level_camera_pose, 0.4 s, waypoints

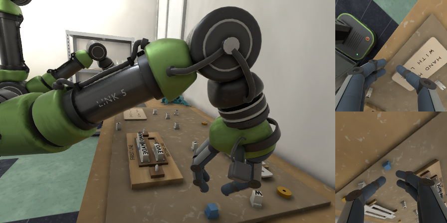R 103 201 258, -10 96 28, -95 -17 25, 21, tips 0 -20 145, 12 18 147, -12 19 147. L -256 183 802, 1 100 0, 65 0 76, 21, tips 0 20 146, 12 -19 147, -12 -18 147. Base. Camera 1080, 2 27 96, 100 -7 0
R526550315490596528405483525021t500500500i500500500m500500500 L436546450501600500565500576021t500500500i500500500m500500500 B500500500

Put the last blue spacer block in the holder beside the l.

R526561314489596527404483520021 L436546451501600500565500576021m500499500
